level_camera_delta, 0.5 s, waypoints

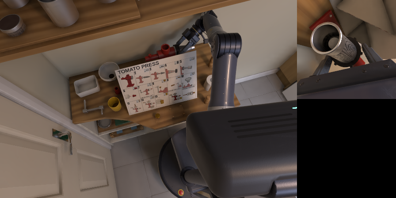R 116 807 663, -70 55 -45, 23 -43 -87, 80. Base. Camera 974, -6 91 40, 100 7 0

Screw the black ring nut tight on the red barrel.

R499501499510500503516 B500500500
